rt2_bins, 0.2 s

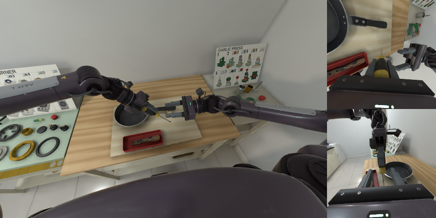R 426 -95 210, 16 97 -18, 99 -17 0, 52. L 439 -22 196, -11 -66 -74, -12 -73 67, 30. Base. Camera 128 -15 633, 59 -11 -80, -19 -98 0

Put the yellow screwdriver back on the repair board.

0 131 145 125 128 128 128 135 128 128 128 128 128 128 255 128 128 128
